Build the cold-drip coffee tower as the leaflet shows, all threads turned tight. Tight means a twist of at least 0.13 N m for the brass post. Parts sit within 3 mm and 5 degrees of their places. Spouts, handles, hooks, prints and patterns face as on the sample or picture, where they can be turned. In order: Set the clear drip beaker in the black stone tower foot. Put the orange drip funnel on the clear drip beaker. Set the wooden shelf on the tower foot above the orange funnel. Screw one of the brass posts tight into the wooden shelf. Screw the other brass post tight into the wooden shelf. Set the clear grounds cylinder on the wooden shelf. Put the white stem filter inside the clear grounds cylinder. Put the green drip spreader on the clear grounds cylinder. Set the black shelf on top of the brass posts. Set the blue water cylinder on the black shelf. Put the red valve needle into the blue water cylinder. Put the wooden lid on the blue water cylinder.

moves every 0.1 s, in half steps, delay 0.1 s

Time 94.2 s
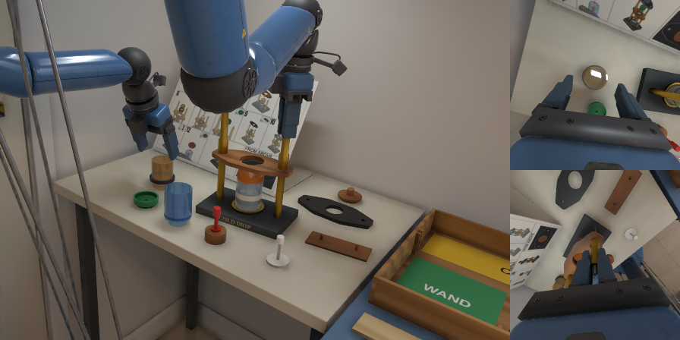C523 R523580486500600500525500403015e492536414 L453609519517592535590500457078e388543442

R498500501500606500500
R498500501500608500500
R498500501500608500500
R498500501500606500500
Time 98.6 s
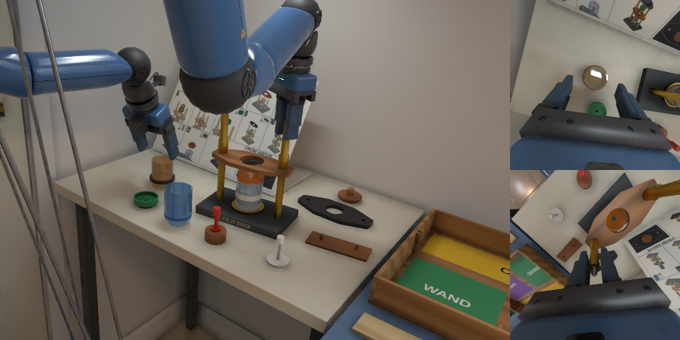C523 R523581486500600500440500580023e491536414 L453609520517592535590500457078e388543442

R500498500500394500500
R500500500500394500500
R500500500499394498500
R500500500499394498500
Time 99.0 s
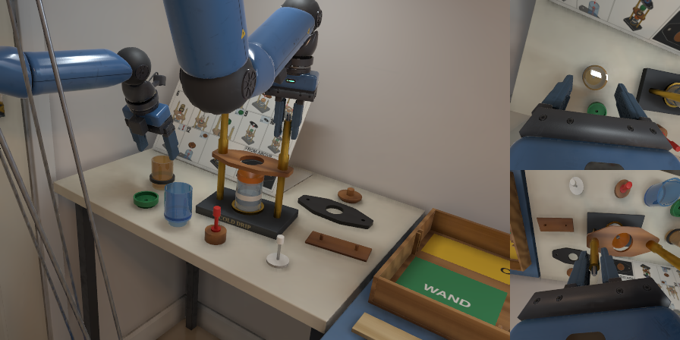C523 R523581486500600500400500502023e491536414 L453609520517592535590500457078e388543442

R500498500500394500500
R500498500500394500500
R500500500500394500500
R500500500500392500500
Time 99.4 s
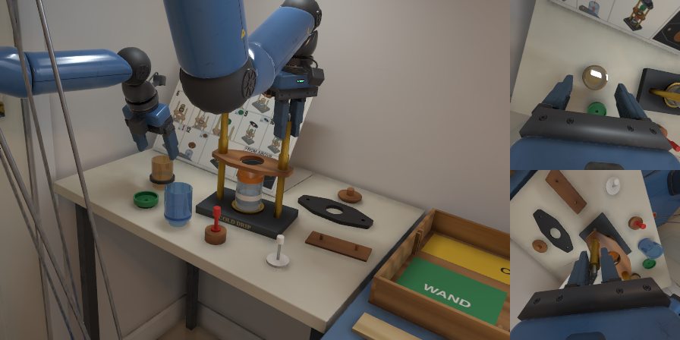C523 R523581486500600500422500437023e492536414 L453609520517592535590500457078e388543442

R500500500500392500500
R500500500500394500500
R500500500500394500500
R500498500500402500500
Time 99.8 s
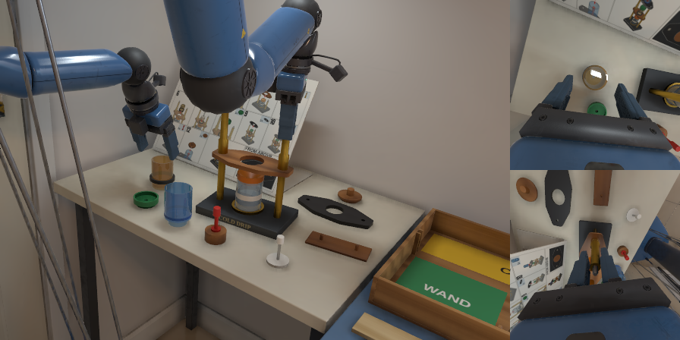C523 R523581486500600500501500400023e492536414 L453609520517592535590500457078e388543442

R499498498500438500500
hold
hold
R500500500500500500477
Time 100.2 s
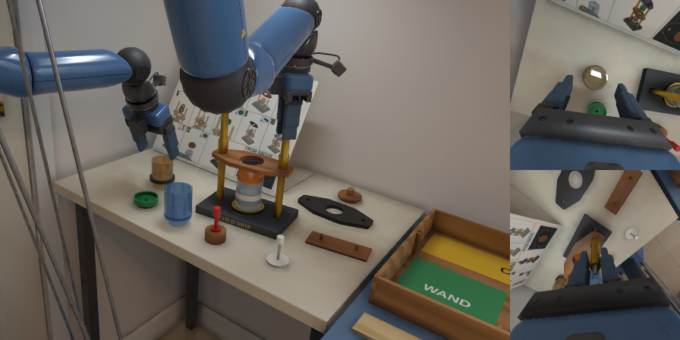C523 R523581486500600500529500404023e492536414 L453609520517592535590500457078e388543442

hold
hold
hold
hold
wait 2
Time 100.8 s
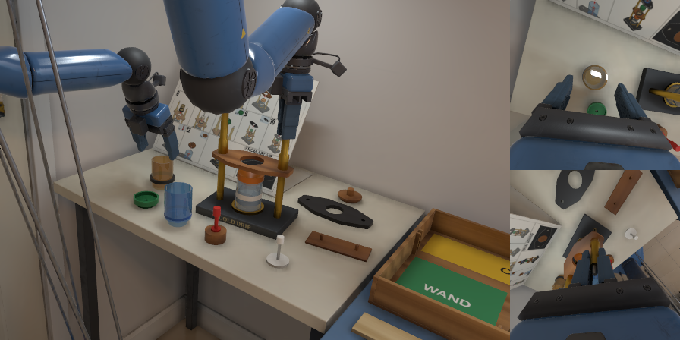C523 R523581486500600500529500404016e492536414 L453609519517592535590500457078e388543442

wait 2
R500500500500544500500
R500500500500588500500
R500500500500604500500
R500500500500606500500
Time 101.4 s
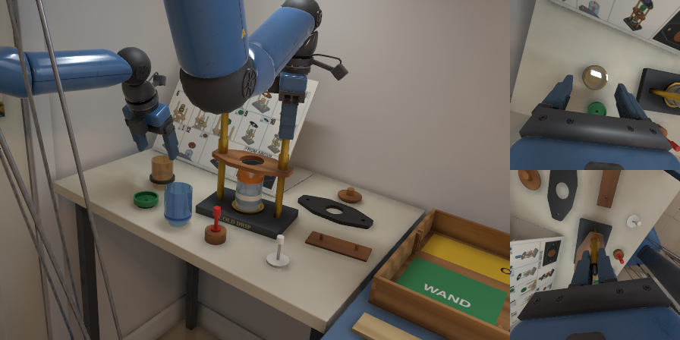C523 R523581486500600500477500403016e492536414 L453609520517592535590500457078e388543442

R500500500500606500500
R500500500500606500500
R500500500500606500500
R500500500500606500500
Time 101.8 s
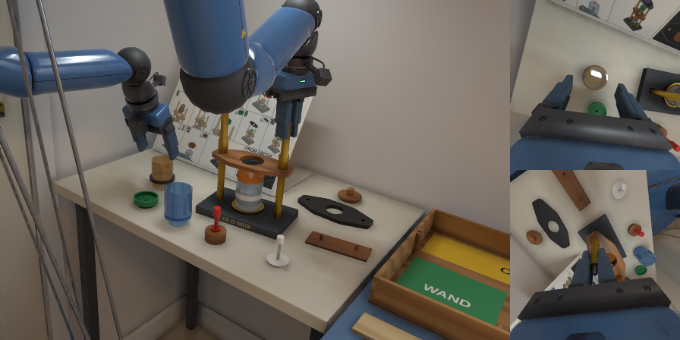C523 R523581486500600500420500440016e492536414 L453609520517592535590500457078e388543442

R500500500500604500500
R499500498500604500500
R499500498500606500500
R499500498500606500500
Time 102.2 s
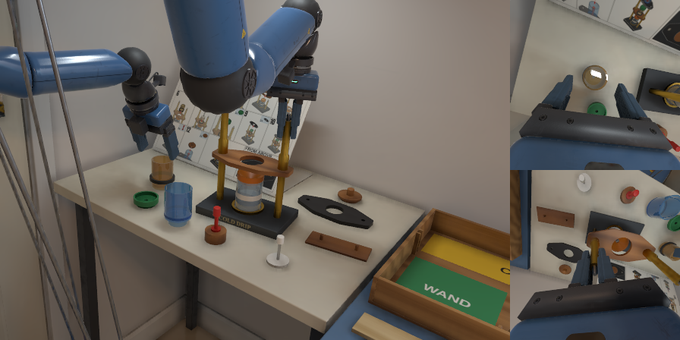C523 R523581486500600500403500525016e492536414 L453609520517592535590500457078e388543442

R499500498500606500500
R497500500500604500500
R497500500500604500500
R497500500500606500500
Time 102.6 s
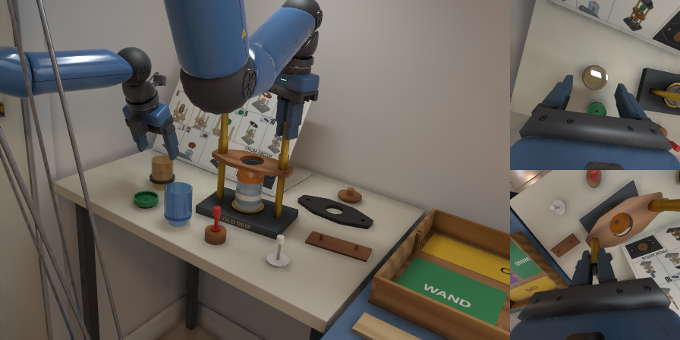C523 R523581486500600500450500587016e492536414 L453609520517592535590500457078e388543442

R497500500500606500500
R497500500500606500500
R497500500500606500500
R497502500500608500500
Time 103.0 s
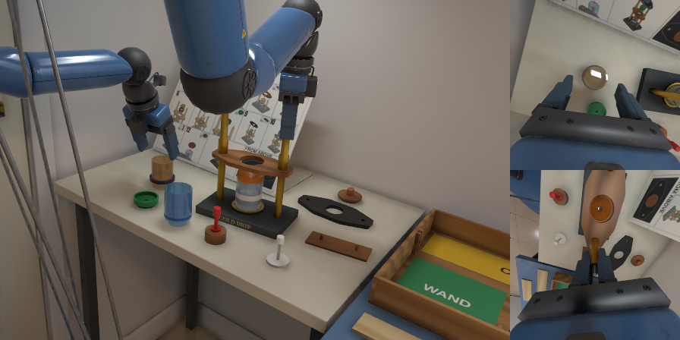C523 R523581486500600500528500596016e492536414 L453609519517592535590500457078e388543442

R497502500500608500500
R496502501500608500500
R497504503500608500500
R497504503500608500500
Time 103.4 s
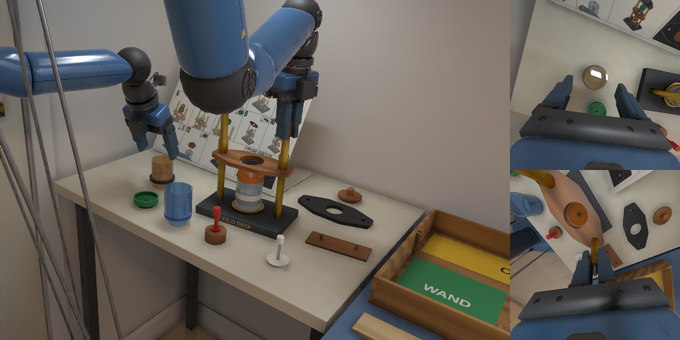C523 R523581486500600500589500545016e492536414 L453609519517592535590500457078e388543442

R497506503500608500500
R498506501500602500500
R499506498500566500500
hold
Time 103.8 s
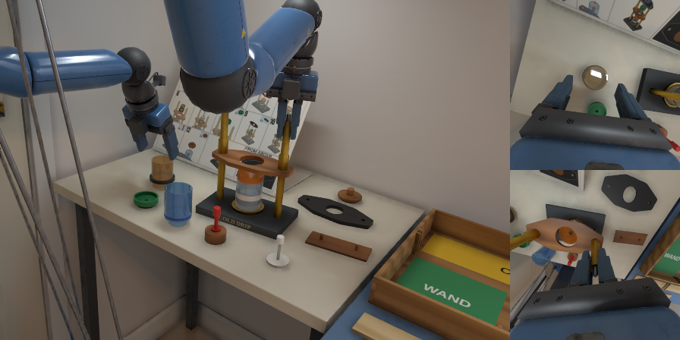C523 R523581486500600500598500483016e492536414 L453609520517592535590500457078e388543442

hold
hold
R499506498500500500512
hold
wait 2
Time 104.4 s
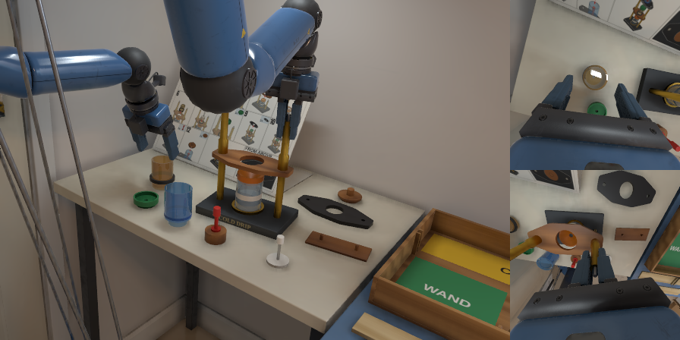C523 R523582486500600500598500478021e492536414 L453609520517592535590500457078e388543442

R499504498
hold
hold
hold
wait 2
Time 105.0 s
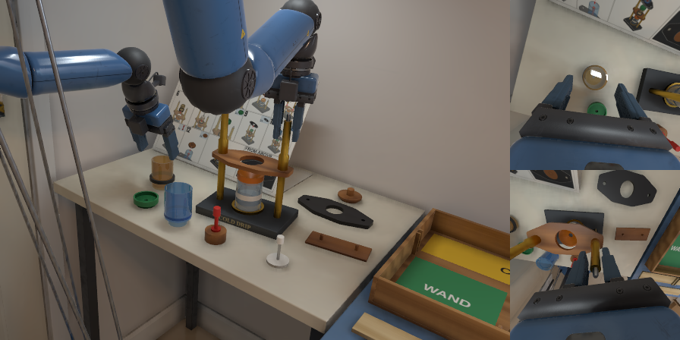C523 R523582486500600500598500478028e491536414 L453609520517592535590500457078e388543442

R500490500 L501506502
R500478500502500499500 L504516505
R500458503504500499500 L506528511
R498446501504500499500 L506536513
R501448502505500496500 L506536513
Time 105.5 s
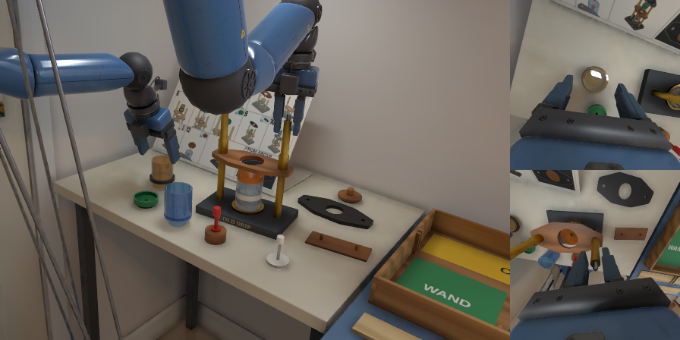C523 R523575486501600502598500478028e492536414 L454614521517592535590500457078e390543445

R501456502505500496500 L506530511
R501464502510500497500 L505520509
R501470502513500494500 L502514506500500500460
R502478493513500494500 L501508502500500500460
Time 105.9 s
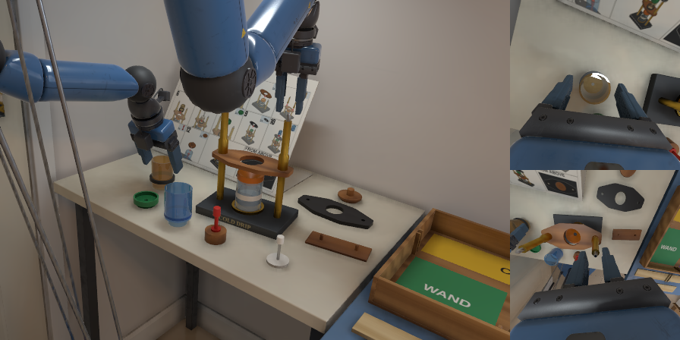C523 R523566487504600508597498478028e491537413 L455620524517592535590500457078e393543447

R505488481510498497516 L500500500500500500460
R509506461503496497500 L499498498500500500460
R511524441497494500500 L500500500500500500460
R513536425491492502500 L500500500500500500490
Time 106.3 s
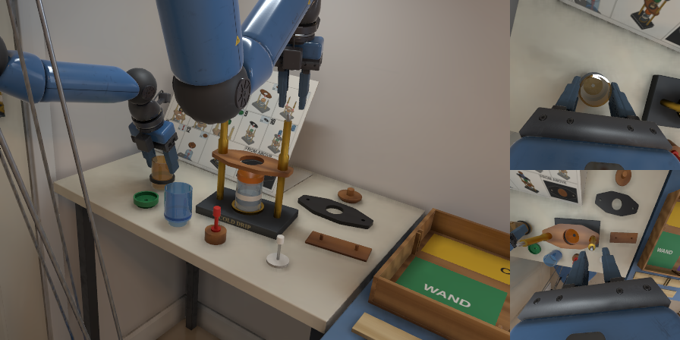C523 R524565482506599514598497479028e490539408 L455620524517592535590500457051e393543447

R516544412490490503500 L500500500500500500490
R516548406490490503500 L500500500500500500490
R515552408490490503500
R514562416490490503500
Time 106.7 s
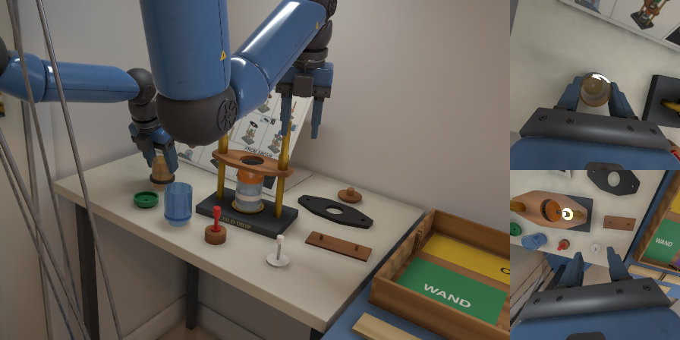C523 R528574464503600508599498486044e486542395 L455620524517592535590500457050e393543447

R513574427490490503500
R510586443491492502500
R508590460496494501500
R504582476
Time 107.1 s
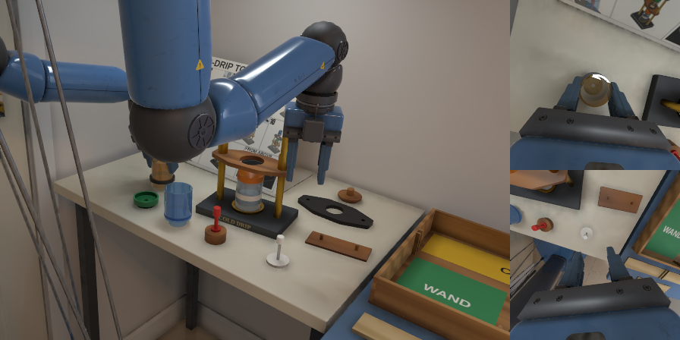C523 R531593447500600501600500494044e480543384 L455620524517592535590500457050e393543447

R501568489497498500500
R500546497
R500526500
R500512500
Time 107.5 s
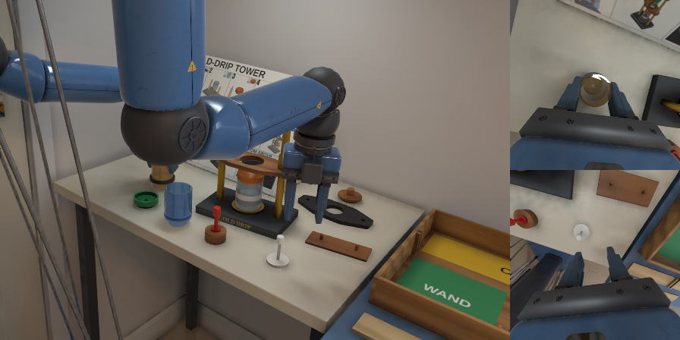C523 R531606445500600499600500496044e479543384 L455620524517592535590500457050e393543447

hold
hold
L500490500
L500478500
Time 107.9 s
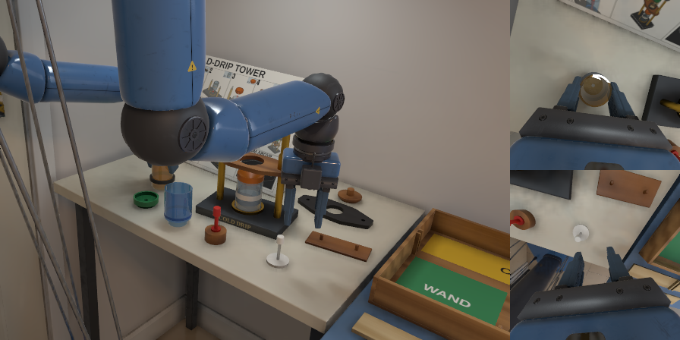C523 R531607445500600500600500495044e479543384 L455620524517592535590500457050e393543447

L500456500
L502436499500502500500
L504418499
L516406500500504500500
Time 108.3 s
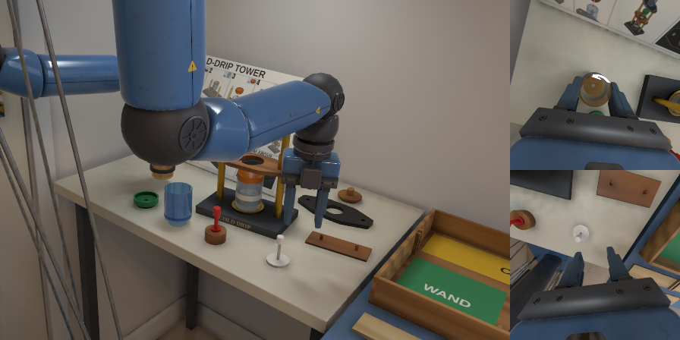C523 R531607445500600500600500495044e479543384 L455611524517592535590500456050e391543446

L541414503
L568432507500504500500
L590454509498506501500
L603472509498508501500
